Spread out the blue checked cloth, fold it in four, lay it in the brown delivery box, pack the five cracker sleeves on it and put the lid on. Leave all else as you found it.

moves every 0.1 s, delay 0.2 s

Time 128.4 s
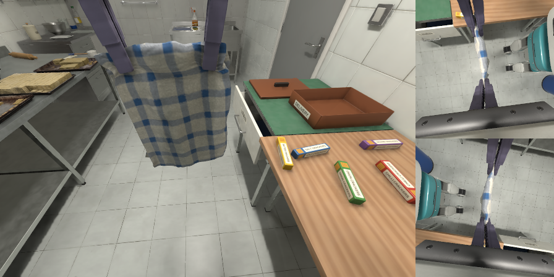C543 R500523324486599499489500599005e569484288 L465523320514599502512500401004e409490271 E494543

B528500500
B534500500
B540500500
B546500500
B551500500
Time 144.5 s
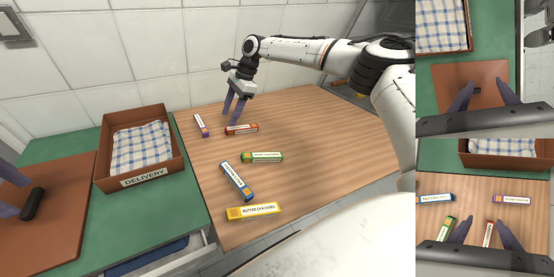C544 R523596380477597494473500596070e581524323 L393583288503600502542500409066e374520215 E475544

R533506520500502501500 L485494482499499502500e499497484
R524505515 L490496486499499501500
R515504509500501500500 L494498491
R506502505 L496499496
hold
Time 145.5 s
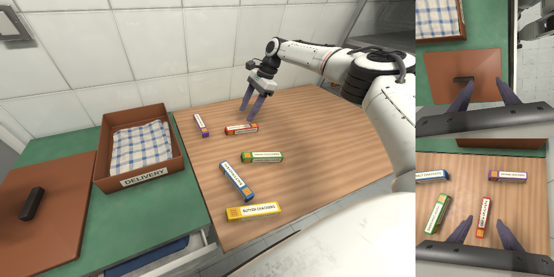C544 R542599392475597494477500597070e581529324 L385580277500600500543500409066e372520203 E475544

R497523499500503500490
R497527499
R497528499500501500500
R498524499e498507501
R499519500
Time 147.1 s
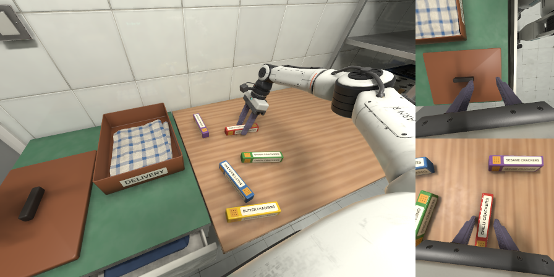C544 R540619391475597495481500598043e580538324 L385580277500600500543500409066e372520203 E475544

hold
R500500500
hold
hold
R500494499
R500486499
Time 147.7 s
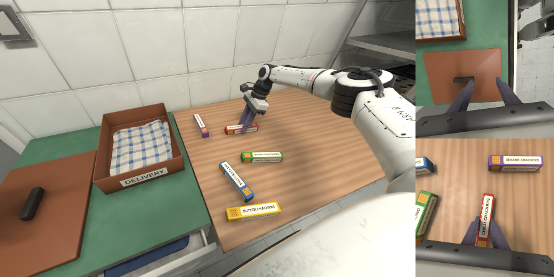C544 R540619391475597495481500598031e580538324 L385580277500600500543500409066e372520203 E475544

R499476500
R497469499500501500500
R490466498500504499500
R480468496499508499500e499480498
R470474494499513498500
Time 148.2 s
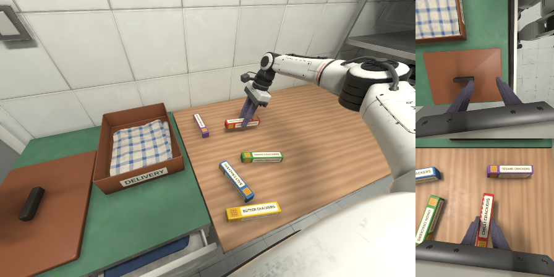C544 R539608390475597496483500598031e582533324 L385580277500600500543500409066e372520203 E475544

R462479492499516498500
R458482491500517498500
R457484492500518498500
R457487491499519499500e479486503
R456490491500519499500
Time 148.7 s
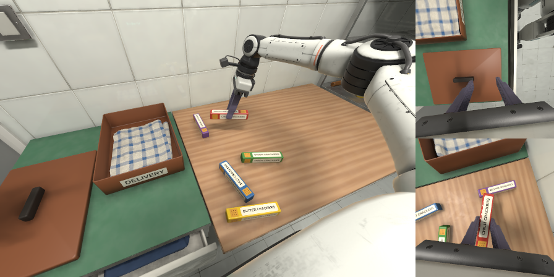C544 R520595387478598502510500600031e579525324 L385580277500600500543500409066e372520203 E475544

R456493491500519499500
R457496491500519500500
R457497492501518500500
R457497491501518500500e467491500
R457497491501519501500e465491499
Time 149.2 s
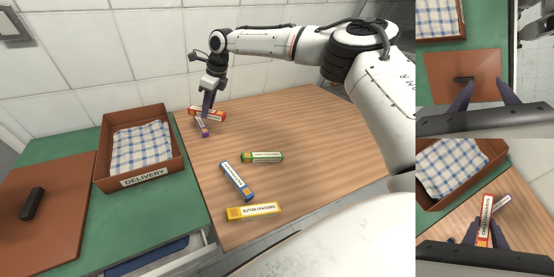C544 R496591382482598509545500589031e565519325 L385580277500600500543500409066e372520203 E475544

R457497491501519501500e464494497
R457498491501519501500
R456499492502519501500
R456502492502518502500
R457503491502518502500
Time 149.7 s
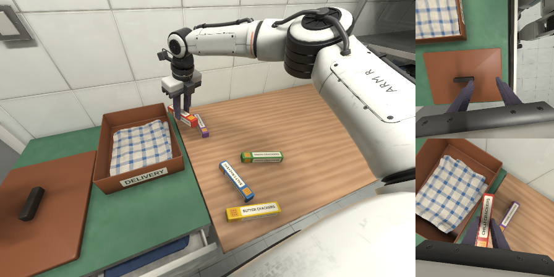C544 R472590376486598516574499568031e545515324 L385580277500600500543500409066e372520203 E475544

R461503492502517502500
R465503493502515502500e460506485
R474503495501511502500
R484501497501507501500
R493500499
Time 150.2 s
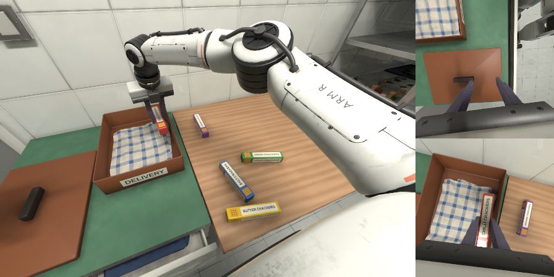C544 R452591372490597522590500543031e522519317 L385580277500600500543500409066e372520203 E475544

hold
R500500500
hold
R500501500
R500505500
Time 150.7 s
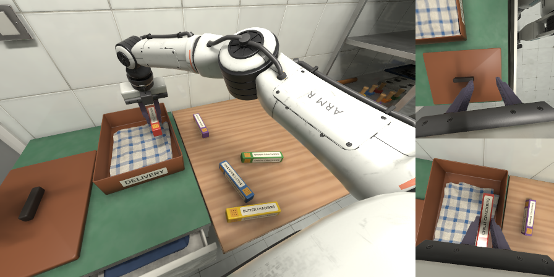C544 R447592371490597524593500538031e517521315 L385580277500600500542500409066e372520203 E475544

R500512500
R500522500
R500530500
R500535500
R500535500
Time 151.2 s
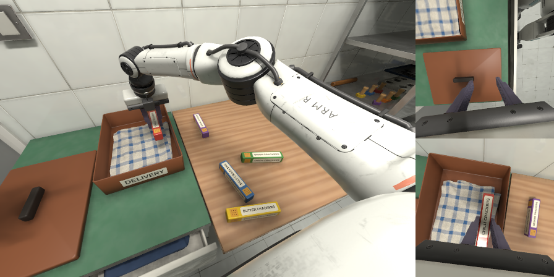C544 R447599371490597524593500538031e517524315 L385580277500600500543500409066e372520203 E475544

R500528500
R500520501
R500513500
R500508499500501500510
R500503500
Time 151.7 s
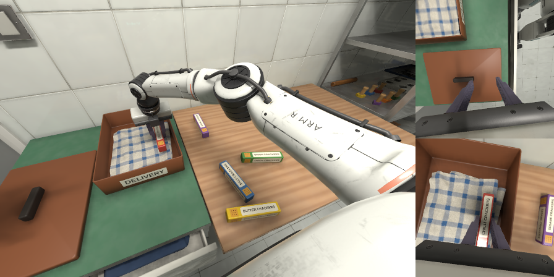C544 R447615371490597524593500538031e516533316 L385580277500600500543500409066e372520203 E475544

hold
hold
hold
hold
hold
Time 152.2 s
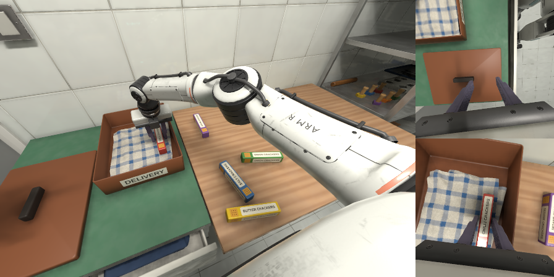C544 R447616371490597524593500537041e515535315 L385580277500600500543500409066e372520203 E475544

hold
R500494500
R500487500e501487499
R500477500e502483500
R500468500500500500503e504480500
R503461501e507479502
R507460503501500500515e511477503
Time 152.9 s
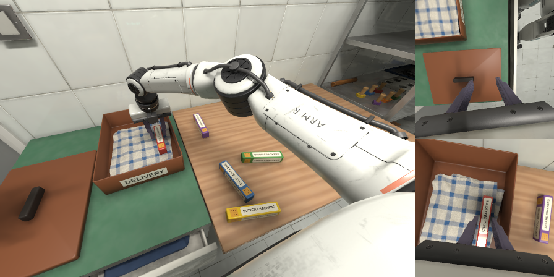C544 R447609371490597524593500537041e516530316 L385580277500600500543500409066e372520203 E475544

R515468506502500501500e519475507
R524478510503500501512
R533489515504500501500
R540498518505500502500
R543504519505501502500e544488510
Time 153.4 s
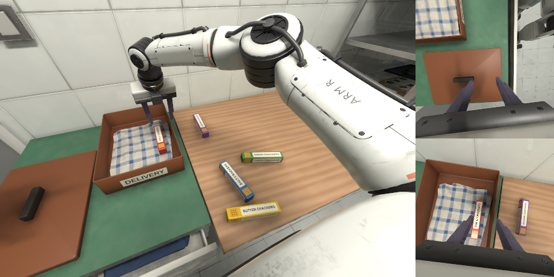C544 R456591375489595528593500537068e525517318 L385580277500600500543500409066e372520203 E475544

R543506520505501502500
R542508519505501502500e544504508
R542511519505501502503e543507506
R538512517505500502500e538507503
R532510514504500502500e532512503
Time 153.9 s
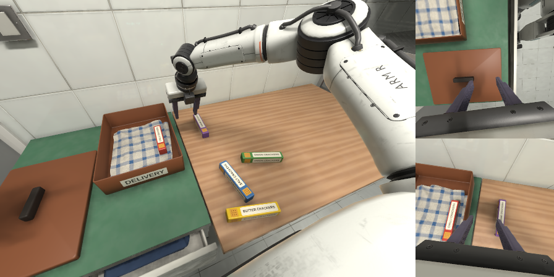C544 R479594386486591538593500536068e550513324 L385580277500600500543500409066e372520203 E475544

R522508510503500501500
R514505507
R506503502501500500500
R502501500
hold
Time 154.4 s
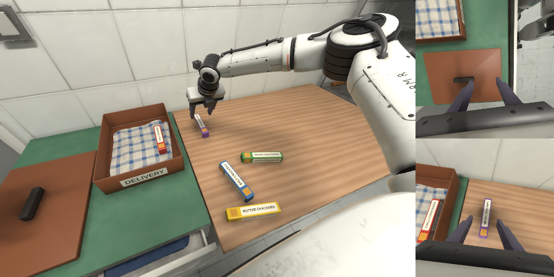C544 R492599392483588543593500536071e565517325 L385580277500600500543500409066e372520203 E475544

hold
R499504503500501500497
R499509507500501500493
R499516511
R498522513500500500496
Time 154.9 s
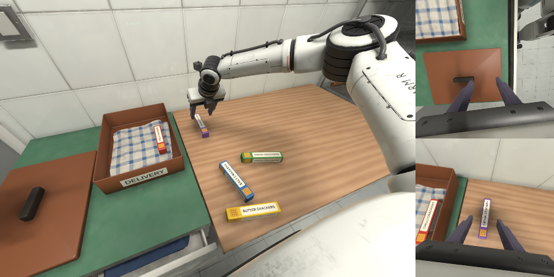C544 R492600393483588544594500535071e565518325 L385580277500600500543500409066e372520203 E475544

R498526512
R499527510
R499525506
R499521502
R500514500e496503500
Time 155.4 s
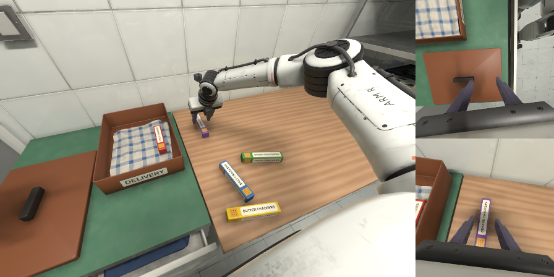C544 R492613399484588544594500535060e560526327 L385580277500600500542500409066e372520203 E475544

R500508500e497501500
R500503500
hold
R500500500
R500500500500501500469
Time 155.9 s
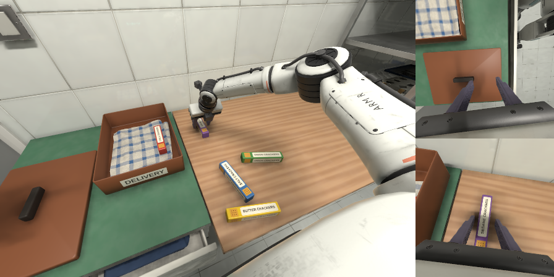C544 R492619399483588544594500535060e558530328 L385580277500600500543500409066e372520203 E475544

hold
hold
hold
hold
hold
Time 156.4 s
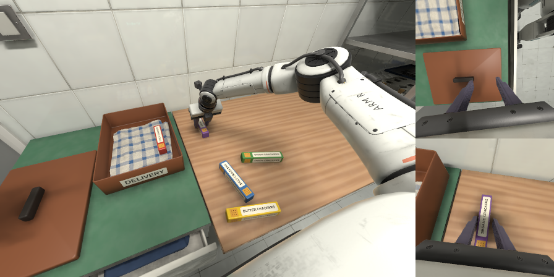C544 R492619399484588544594500534034e558530328 L385580277500600500543500409066e372520203 E475544

hold
R500499500500500500497
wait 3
R500495500
R500489500
R499480500
R498473499
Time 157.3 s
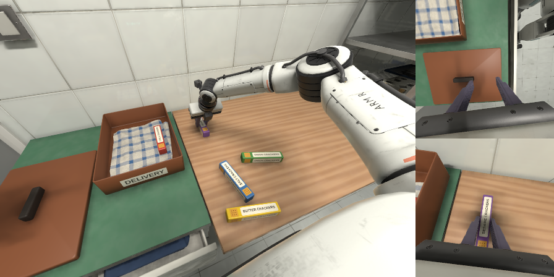C544 R492617399484588544594500534031e558529327 L385580277500600500543500409066e372520203 E475544

R494467496
R488466493e497481497
R478469489500499500500e488481497
R470473484
R465478481
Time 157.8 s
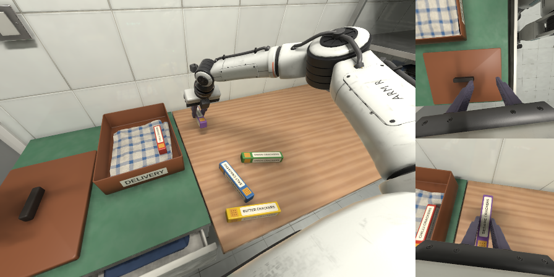C544 R487601397484588544594500534031e559522327 L385580277500600500543500409066e372520203 E475544

R462481480
R459486479500499500500e469492495
R458491478e467493493
R457494477
R457496477500499500500
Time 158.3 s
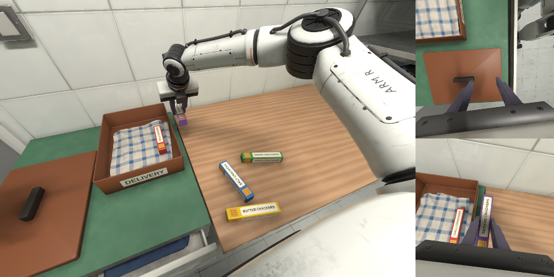C544 R467591386483588544593500536031e546516324 L385580277500600500543500409066e372520203 E475544

R457499477
R458501478
R462503479e466505486
R468504482501499500500
R476503488
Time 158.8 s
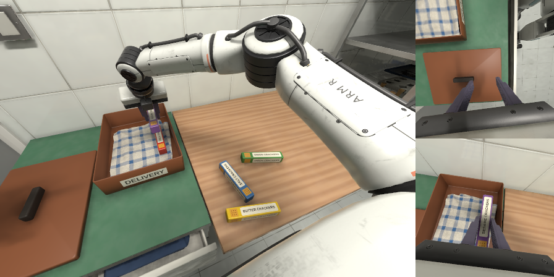C544 R443590373483589543593500536031e526517319 L385580277500600500543500409066e372520203 E475544

R485502492
R493501497
hold
hold
hold
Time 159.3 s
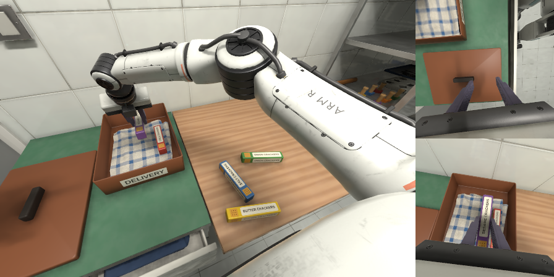C544 R434591368483588544593500537031e516520314 L385580277500600500542500409066e372520203 E475544

hold
R500505500
R500512500
R500522500
R500530500
R500535500e496517500
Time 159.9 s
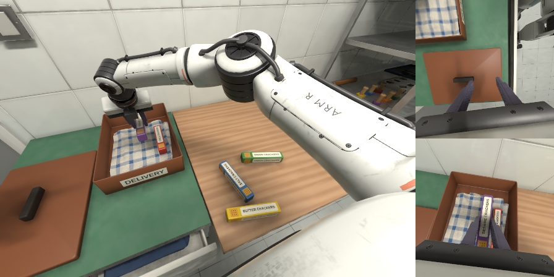C544 R434595368483588544593500537031e516521314 L385580277500600500543500409066e372520203 E475544

R500535500e495517499
R500528500e496515499
R500521499e497511499
R500513500
R500507500500500500510
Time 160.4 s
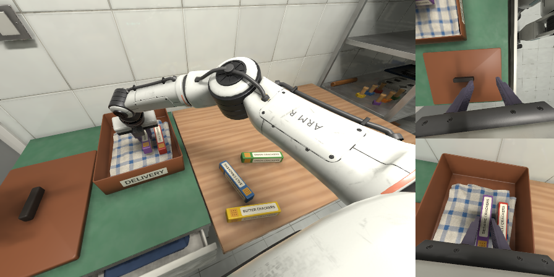C544 R434612368483588544593500537031e513530314 L385580277500600500543500409066e372520203 E475544

R500503500
R500501500
hold
hold
hold
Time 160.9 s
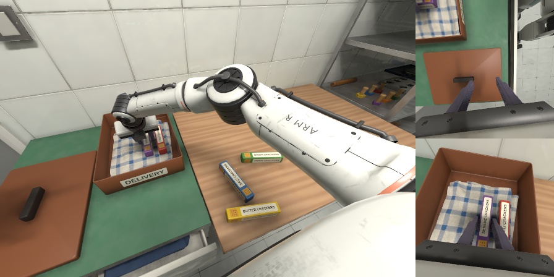C544 R434616368483588544593500537041e513533314 L385580277500600500543500409066e372520203 E475544

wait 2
R500494500
R500485500
R501473499
R502464499499500500505
R509463496498500499500
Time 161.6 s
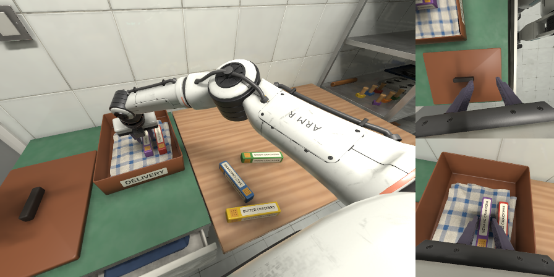C544 R434611368483588544593500537041e513531314 L385580277500600500543500409066e372520203 E475544

R518468491497499499515e521470507
R530478485496498498500
R539487480495498497510
R544493477493499496500
R547497476492499496504
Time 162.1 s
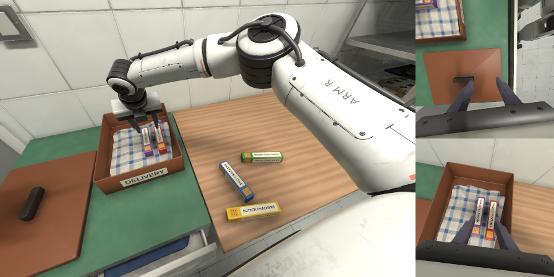C544 R444594363484590539592499539065e524517318 L385580277500600500543500409066e372520203 E475544

R548500475492498496500e542487507
R549502475493498496500e541489504
R549504475493498496500e540494503
R549506475492498496500e540496501
R549506475492498496500
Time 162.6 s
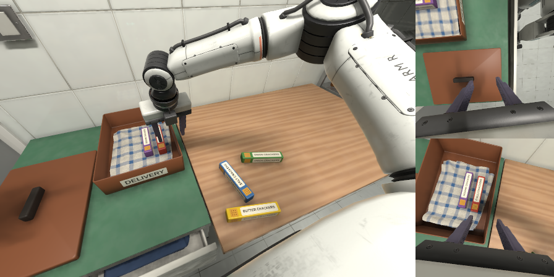C544 R470593350488595528591499542070e547508322 L385580277500600500543500409066e372520203 E475544

R548505475492498496500
R548506475492498496500
R549507476492498496500e539504494
R549508475492497496500e538504491
R547508475493498496500
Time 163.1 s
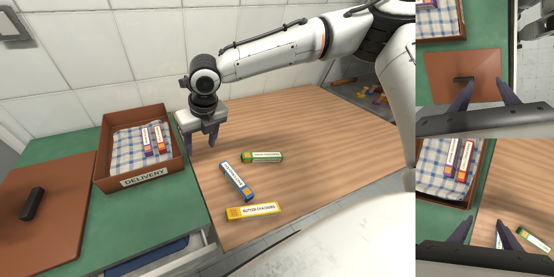C544 R497596336493599514589499546070e571508321 L385580277500600500543500409066e372520203 E475544

R544508477493498496500
R538507481494498497500
R528506486495499497500
R518504491
R508501496
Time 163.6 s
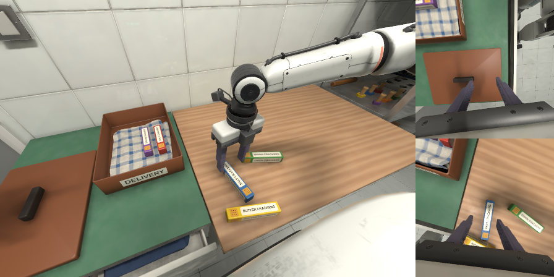C544 R520599324498600502587500550070e592512316 L385580277500600500543500409066e372520203 E475544

R502500499499500499500
hold
hold
R501505500500500500497
R502510500500500500494
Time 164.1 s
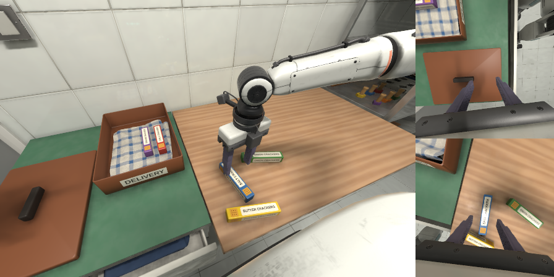C544 R523600322500600500586500550070e595513314 L385580277500600500543500409066e372520203 E475544

R502517500
R502523500500500500491e502514504
R502527500
R502528500
R501524500e499515504
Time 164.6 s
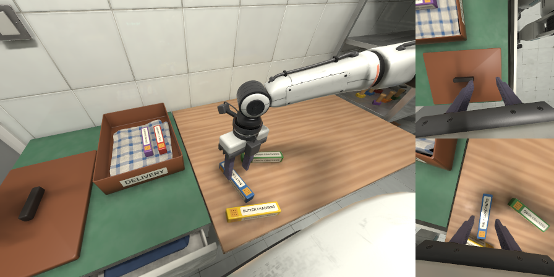C544 R524609322500600500586500550061e595517315 L385580277500600500542500409066e372520203 E475544

R500519500e501517503
R500513500
R500508500
hold
hold
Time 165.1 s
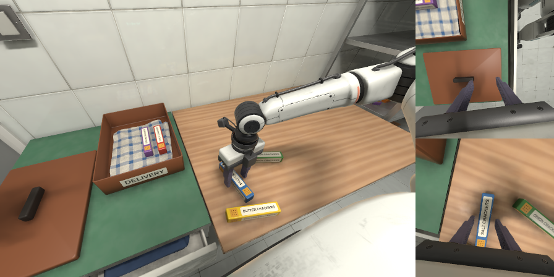C544 R524620322500600500586500550061e594525318 L385580277500600500542500409066e372520203 E475544

R500500500500500501469
hold
R500500500500500500500
hold
hold
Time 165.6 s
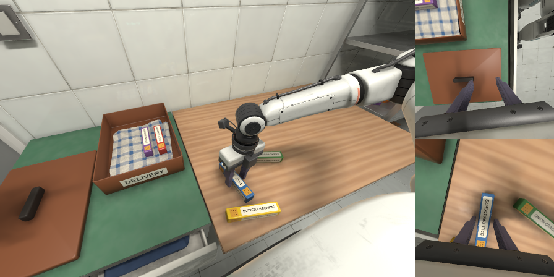C544 R525620322500600500586500550041e595525317 L385580277500600500543500409066e372520203 E475544

R500500500500500500497
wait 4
R500494500
R500488500
R500479500
R498471500500499500500
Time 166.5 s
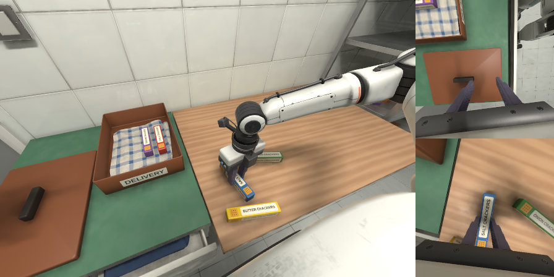C544 R525618322500600500586500550031e595525317 L385580277500600500543500409066e372520203 E475544

R492468501500496500500
R486469503500493499500
R477474505500489499500e479484508
R470480505500486500500e471485510
R465483506500484500500e467488511
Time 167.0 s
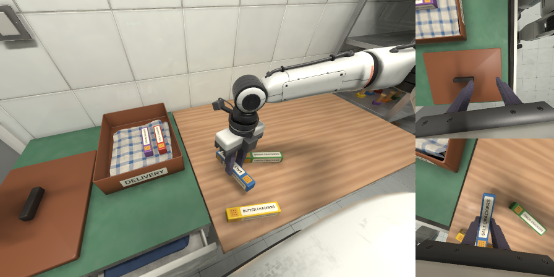C544 R521604323500600500583500555031e594520317 L385580277500600500543500409066e372520203 E475544

R464484506500483500500e467490510
R463486506500482500500e466492509
R463489507500482500500e465495508
R463492507500483501500e466498506
R463495507500483501500e466501505
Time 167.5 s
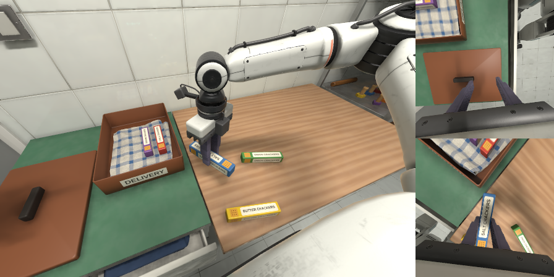C544 R500594326501600500560500580031e576513322 L385580277500600500542500409066e372520203 E475544

R463497507500482500500e465500503
R463497507500482500500
R464497506500483501500
R464497507501483501500
R463498507501482501500
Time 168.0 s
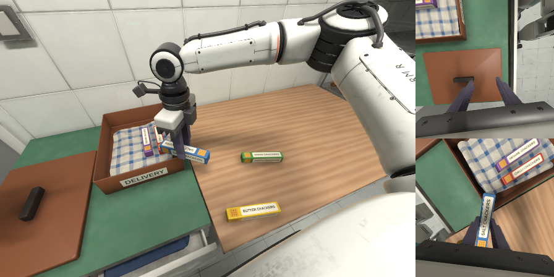C544 R480591330501600499529501596031e555513324 L385580277500600500543500409066e372520203 E475544

R463498506501482501500
R463500507501483500500
R463501507500483500500
R463502506500482501500e462508488
R464503507501482501500e462509485
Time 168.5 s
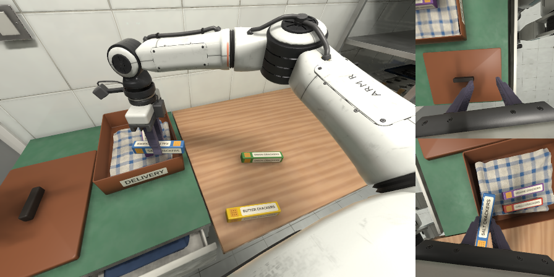C544 R459591334501600500496500600031e535517322 L385580277500600500543500409066e372520203 E475544

R467503507501484501500e463510483
R470503506501487501500e465509481
R478502505501490500500
R487501503501493500500
R494501502
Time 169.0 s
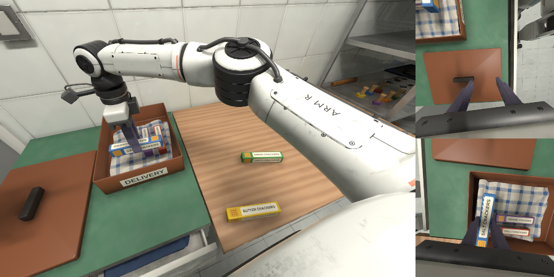C544 R441592336500600499467501594031e514523313 L385580277500600500543500409066e372520203 E475544

hold
hold
hold
R500505500
R500512500
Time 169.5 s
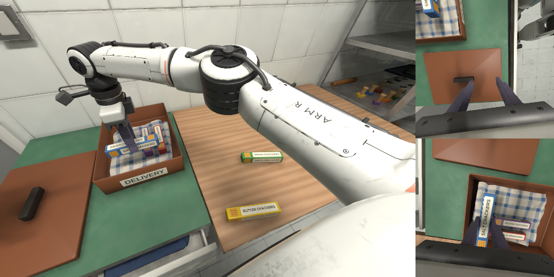C544 R439593337500600500463500593031e509525310 L385580277500600500542500409066e372520203 E475544

R500522500
R500530501
R500535501
R500535500
R500529500
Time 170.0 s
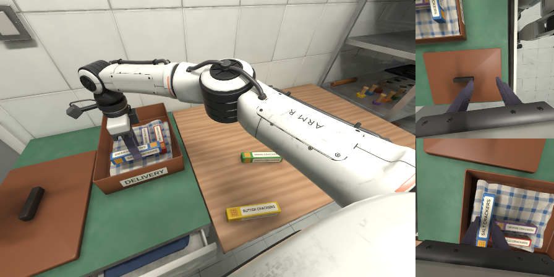C544 R439602337500600500463500593031e509529310 L385580277500600500543500409066e372520203 E475544

R500521499
R500513500
R500508500500500500510
hold
hold
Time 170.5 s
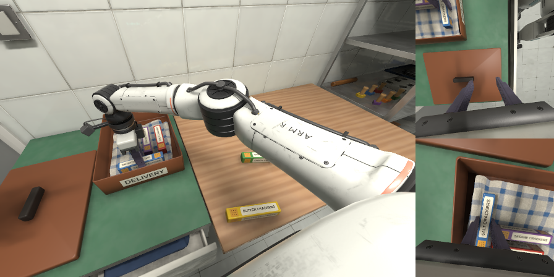C544 R439616337501600500463500593031e508538310 L385580277500600500543500409066e372520203 E475544

hold
hold
hold
R500493500
R500484500e503488503
R500471500e503481502
